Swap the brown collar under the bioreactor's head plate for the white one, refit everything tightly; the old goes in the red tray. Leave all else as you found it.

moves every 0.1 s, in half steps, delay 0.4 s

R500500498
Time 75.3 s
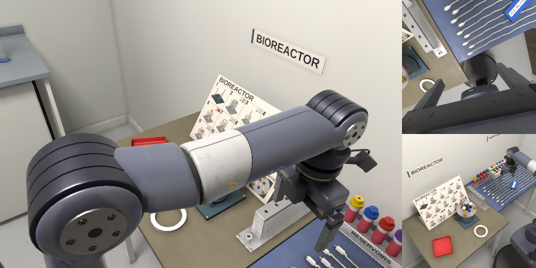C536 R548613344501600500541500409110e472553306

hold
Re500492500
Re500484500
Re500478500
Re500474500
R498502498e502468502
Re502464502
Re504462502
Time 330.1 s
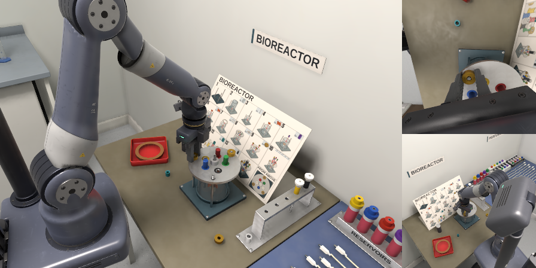C536 R499653433500600501568499573025e452533398

R498498498500610502500
R498498498500610502500
R498498498500610500500
R498498498500610500500
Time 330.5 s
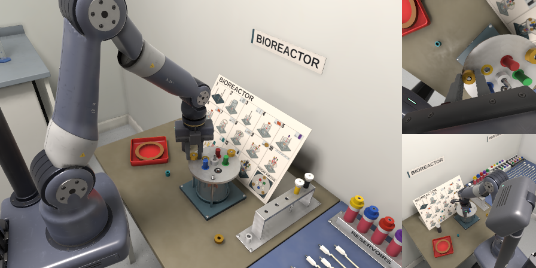C536 R499653433501600500600499499025e452533398

R498498498500610502500
R498498498500610502500
R498498498498612500500
R498498498498610500500
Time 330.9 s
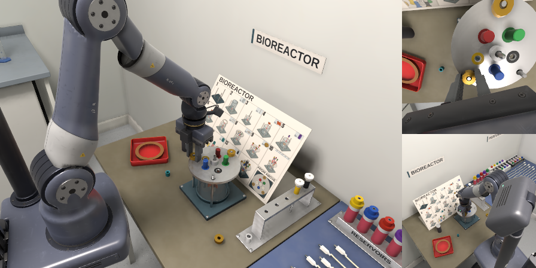C536 R499653433501600500559500419025e452533398

R498498498500612500500
R498498498500610500500
R498498498498612500500
R498498498498612500500
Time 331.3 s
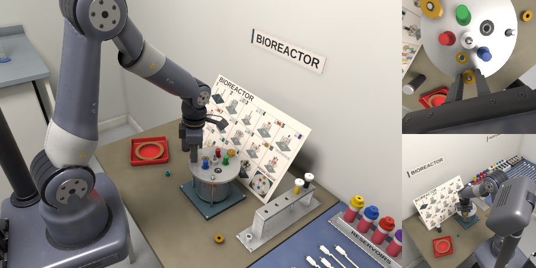C536 R499653433500600500480500402025e453533398

R498498498500610500500
R498498498500610500500
R498498498498610500500
R498498498498610500500
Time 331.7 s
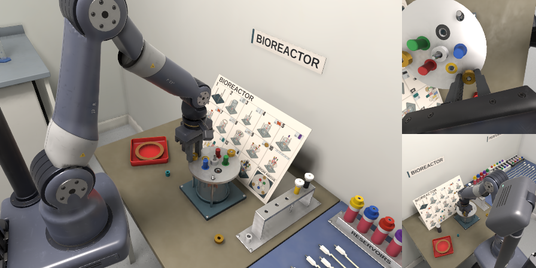C536 R499653433500600500414500448025e453533398

R498496498500602500510
R498496498500564500508
R500498498
R500500500500504500500
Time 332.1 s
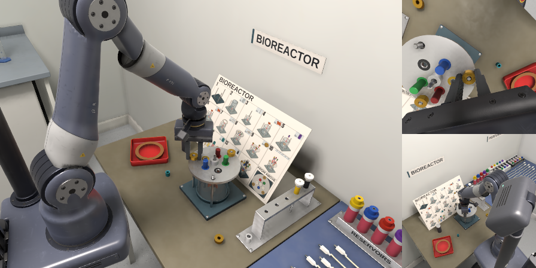C536 R499653433500600500402500518025e453533398

hold
hold
hold
R500476498500492500500
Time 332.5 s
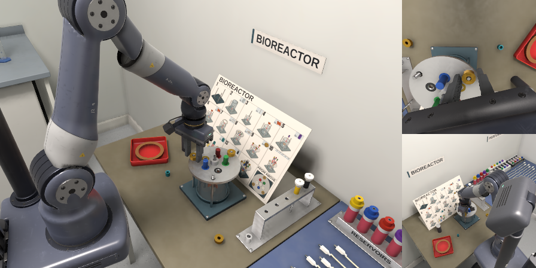C536 R498653433500600500422500562033e452533398

R503452494500478500506
R513448470500444500500
R522460443500412502500
R531476422502398502500
R536492409502396500500
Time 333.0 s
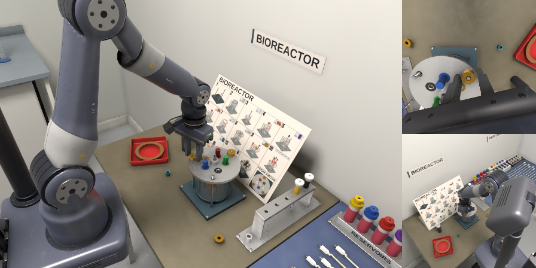C536 R499649433500600500419500559033e450532395

R537506403500394500500
R536518405500394500500
R536530407500394500500
R534540412500394498500
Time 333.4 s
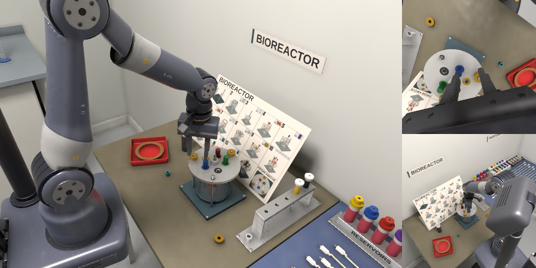C536 R504642420500600501400500499039e447530388

R533554420500394498500
R530568426500394500500
R522580443500396500500
R515588458500394498500
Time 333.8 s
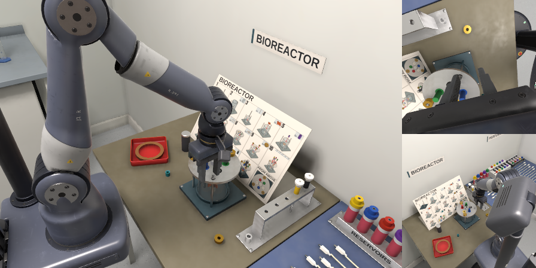C536 R510646402500600501424500435039e451530384

R507580475500392498500
R503562488500402498500
R500536496500438500500
R500512498500478500500
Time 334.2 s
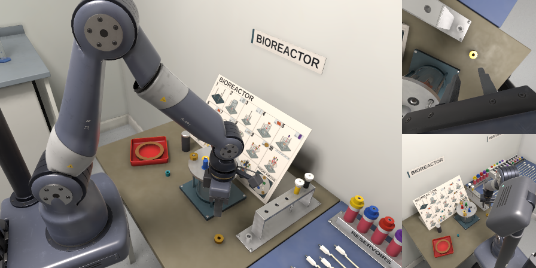C536 R517662385500600501502501400039e469538380

hold
R498498500
hold
hold
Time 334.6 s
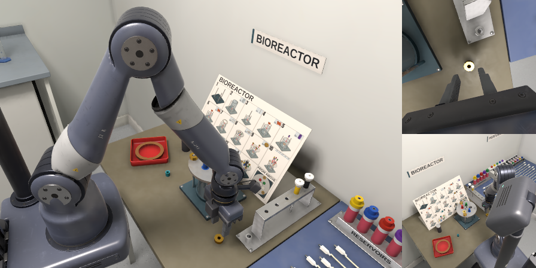C536 R518674383500600500555500416039e476542380

hold
R498498500
hold
hold
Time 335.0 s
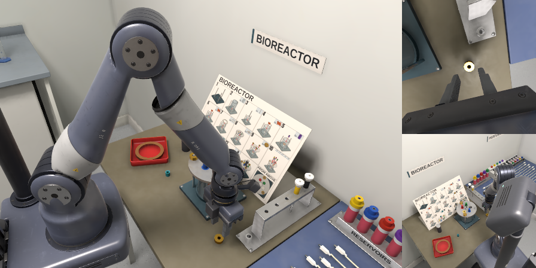C536 R518674383500600500556500417039e476542380

hold
R500526500
R500552500
R498560500
R498550498
R498536498
R500520500
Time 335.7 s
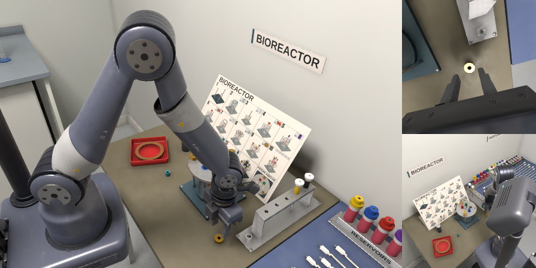C536 R518678383500600500556500417039e478543380

R500508500
hold
hold
R498498500500500500461
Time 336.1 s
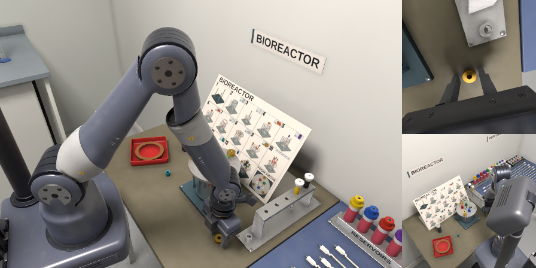C536 R518688383500600500556500417039e487551381

hold
hold
hold
hold
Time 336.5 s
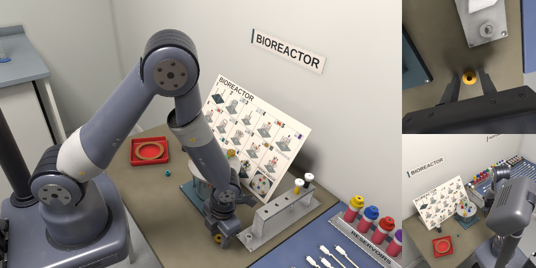C536 R518688383500600500556500417036e487551381

hold
R500488498
R500472498
R498448498
R500428500500494500500
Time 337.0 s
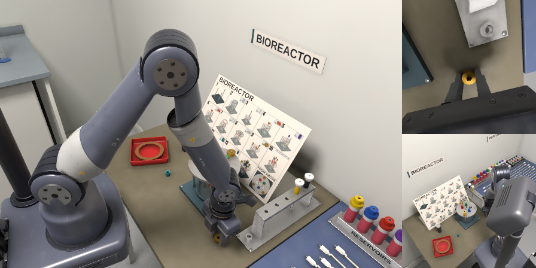C536 R518688383500600500556500417026e487551381

R500420500500462500500
R500424502500428500500
R497428508500408500500
R496430519502398500500
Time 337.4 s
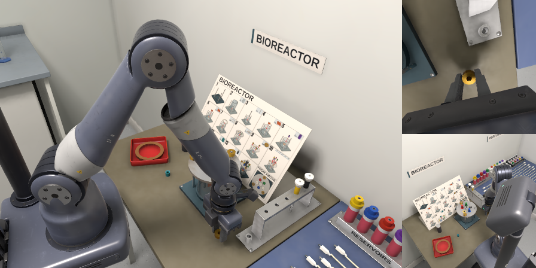C536 R518680383500600500556500417026e483547380

R495434527502396500500
R494438533500396500500
R493446541500396500500
R492452549502396500500
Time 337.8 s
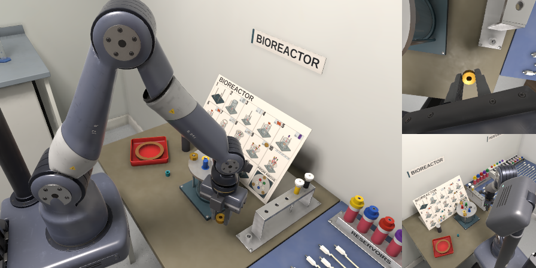C536 R517662385500600500595500468026e466536380

R490462555502398500500
R489472562500398500500
R489482564500396500500
R491492559502396502500
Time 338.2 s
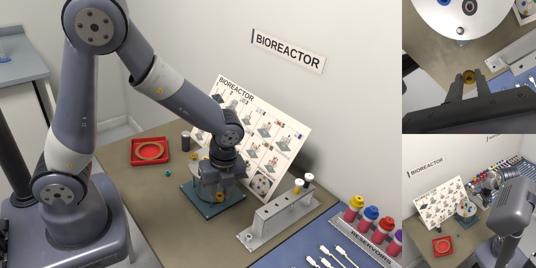C536 R516649394500600500590500545026e457532383

R491502547502396502500
R493510531502404500500
R496508515502438500500
hold
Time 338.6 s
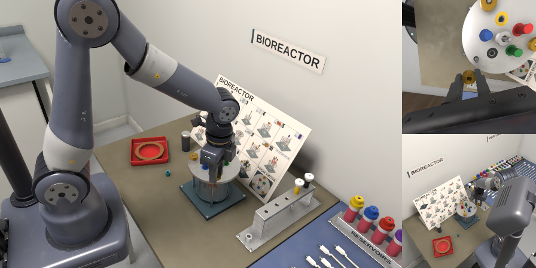C536 R514645408500600500532500595026e454531387

hold
R500500498500500500500
hold
hold
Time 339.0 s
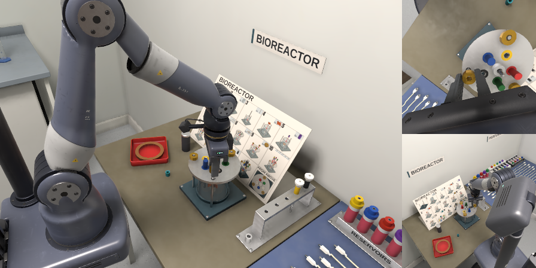C536 R513647412500600500486500599026e455532389

R500506498
R498514496
R498518496
R500516498
R500516500
R500514498
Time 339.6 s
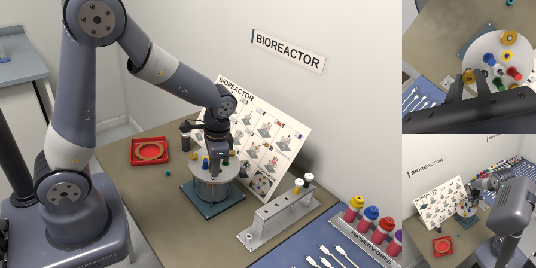C536 R513647412500600500486500599026e456532389

R500508498
hold
hold
R498506500500544500500
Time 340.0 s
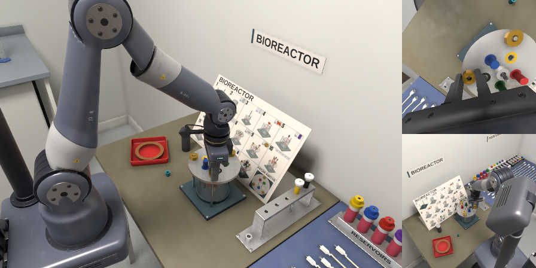C536 R513651412500600500486500599026e458533390

R498506500500590500500
R498506500500608500500
R498506500500608500500
R498506498498608500500
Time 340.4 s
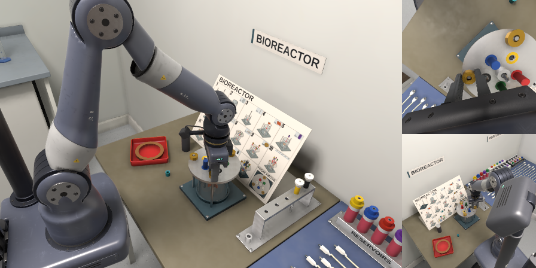C536 R513652412500600500490500599026e458533390

R498506498498608500500
R498506498498608500500
R498506498498608500500
R498506498498610500500
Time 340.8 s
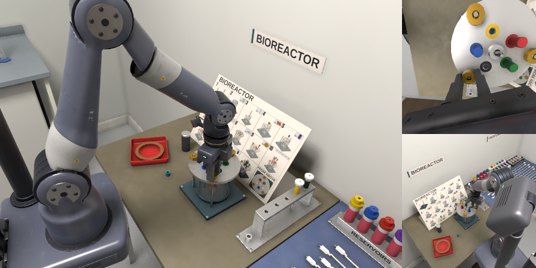C536 R513652412500600500571500570026e458533390

R498506498498610502500
R498506498500610502500
R498506498500610500500
R498506498498608502500
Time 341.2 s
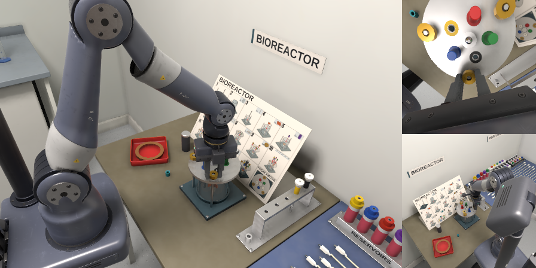C536 R513652412501600500600499508026e458533390

R498506500500608502500
R498506500500610500500
R498506500500610500500
R498506500500608500500
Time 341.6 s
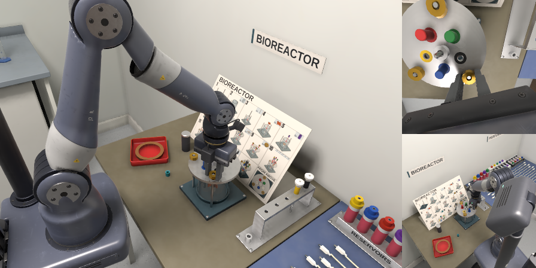C536 R513652412501600500575500434026e458533390

R498506500500608500500
R498506500500610500500
R498506500498610502500
R498504500498608502500
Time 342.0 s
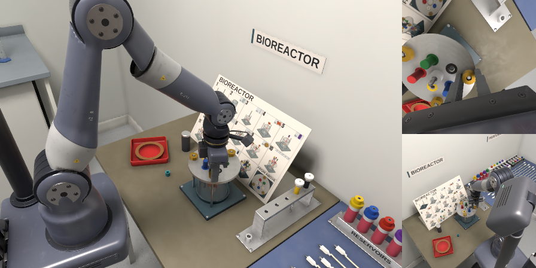C536 R513652412501600500503500400026e458533390

R498504500498608500500
R498504500500610500500
R498504500500608500500
R498504500498610500500
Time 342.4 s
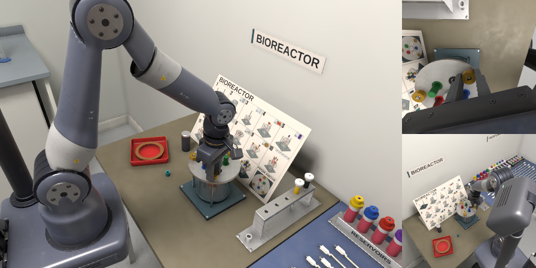C536 R513652412500600500430500428026e458533390

R498504500500602500510
R498504500500564500507
R498504500500524502500
hold
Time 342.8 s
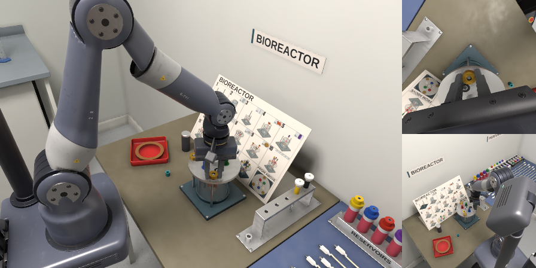C536 R513652412501600500400501500026e458533390

R500500498500502500500
hold
hold
hold
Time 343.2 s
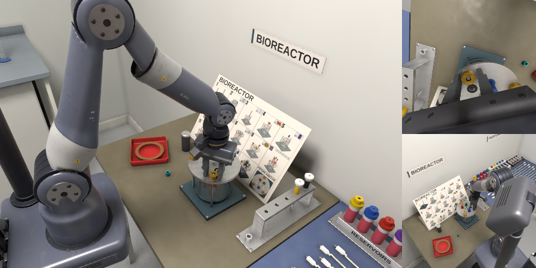C536 R513653412500600500408500538033e458534390

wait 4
R500500498500454500500
R500500498500410500500
R500498498502394500500
R500498498502392500500
R500500498500392500500
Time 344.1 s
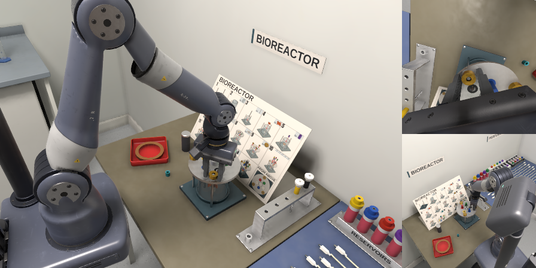C536 R513653412500600500406500535033e459534390

R500500498500392500500
R500500498502394500500
R498498498502394500500
R498498500500392500500
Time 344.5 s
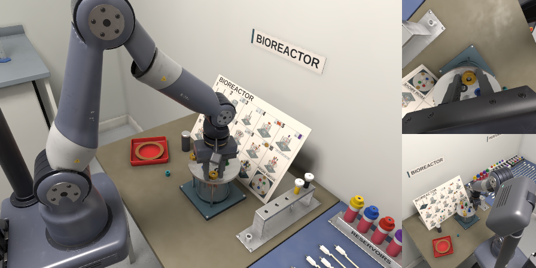C536 R513652412500600500405500467033e458534390

R500500500500392500500
R500500498500392500500
R500500498500392500500
R498500498500394500500
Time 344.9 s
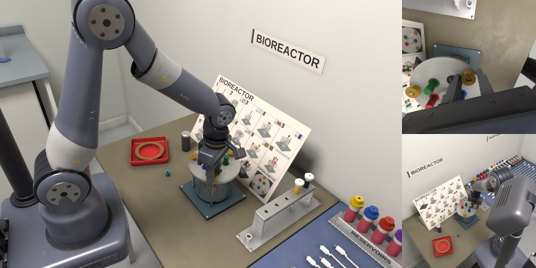C536 R513653412500600500458501409033e458534390

R500500500500392500500
R500498500500392500500
R500498498502392502500
R500500498502392502500
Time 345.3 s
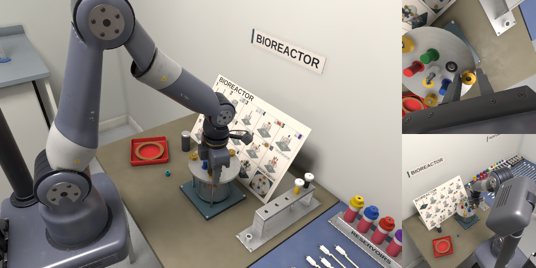C536 R513653412500600500537500407033e458534390

R500500498500392500500
R498500498500392498500
R498498498502394500500
R500498500502392500500
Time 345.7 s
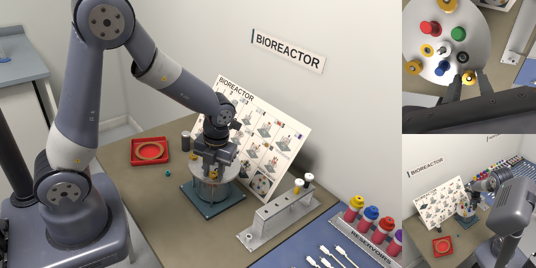C536 R513653412500600500596500471033e459534390

R500500500500394500500
R500500498500394500500
R500500498502392500500
R500498498502394500500
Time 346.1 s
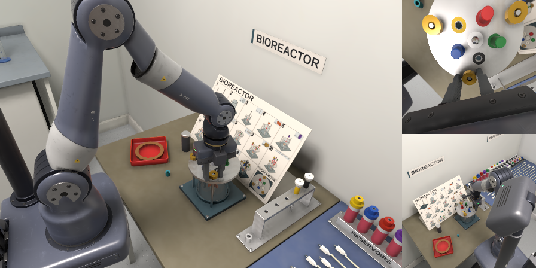C536 R513652412500600500587500550033e459534390

R498498498500400500500
R500500500500436500500
R500500500
hold
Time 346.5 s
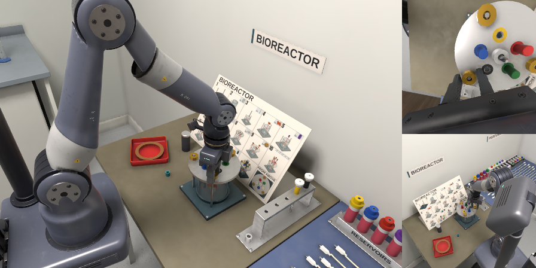C536 R513653412500600500524500597033e459534390

R498498498500500500467
hold
hold
R500500498
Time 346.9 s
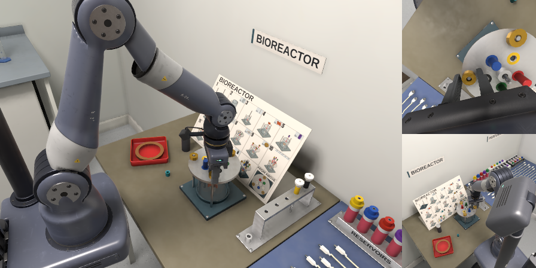C536 R513653412500600500486500599033e459534390

hold
hold
R500500498500546500500
R500500498500590500500
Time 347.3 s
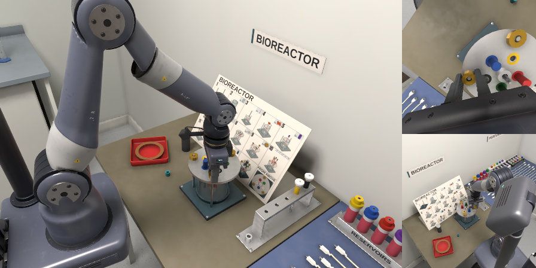C536 R513653412500600500486500599025e459534390

R500500498500606500500
R500500498498606500500
R500500498498608500500
R500500498498606500500
R500500498498608500500
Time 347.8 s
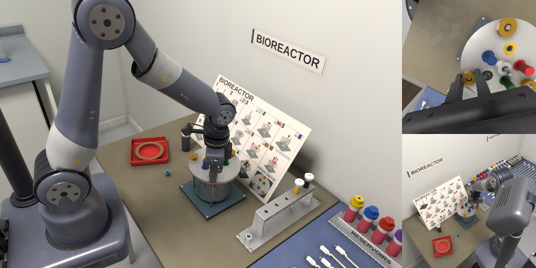C536 R513653412500600500519500598025e459534390

R500500498498610500500
R500500496498608500500
R500500496498608500500
R500500496498608500500
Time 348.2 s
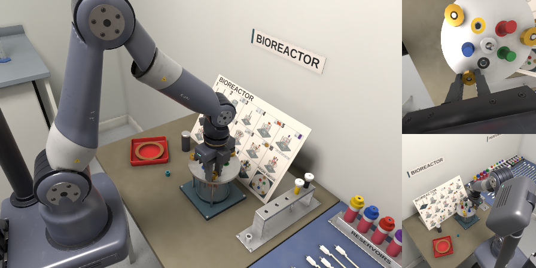C536 R513653412500600501584500555025e459534390

R498500496498608500500
R498498498498608500500
R498498498498606500500
R498498498500608500500
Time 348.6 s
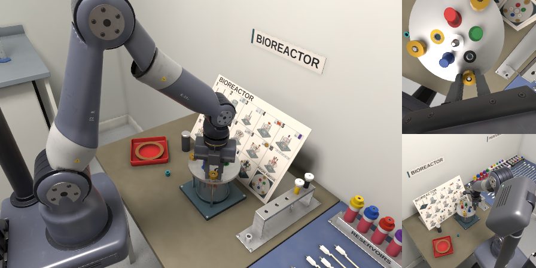C536 R513653412500600500594500467025e459534390

R498498498500606500500
R498498498498608500500
R498498498498608500500
R498498498498608500500
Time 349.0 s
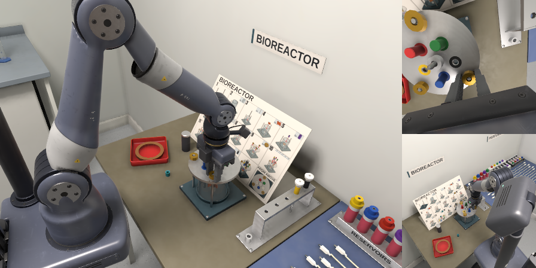C536 R513653412500600500542500409025e459534390

R498498498498608500500
R498498498498606502500
R498498498500608502500
R498498498500608500500
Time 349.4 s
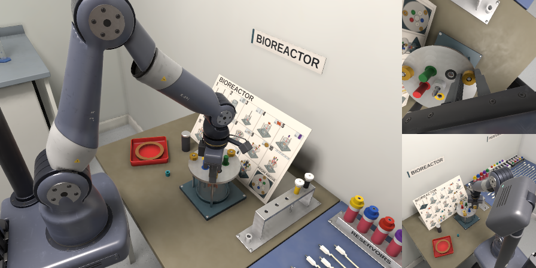C536 R513653412501600500463501407025e458534390

R498498498498608500500
R498498498500608502500
R498498498500600500510
R498498498500562500507
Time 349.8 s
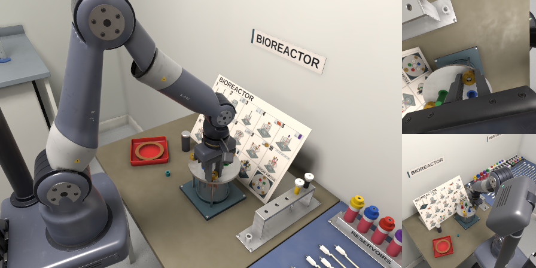C536 R513653412501600500407501462025e458534390

R500498498500522502500
hold
R500500500500500500500
hold
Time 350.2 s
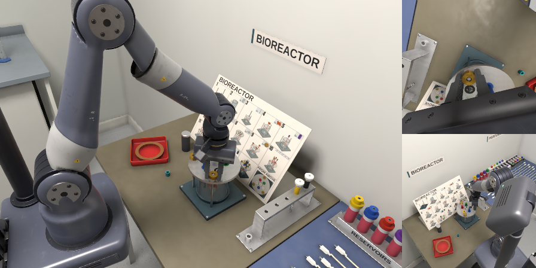C536 R513653412501600500406501535030e458533390

hold
hold
R500498498500456500500
R500498498500410500500
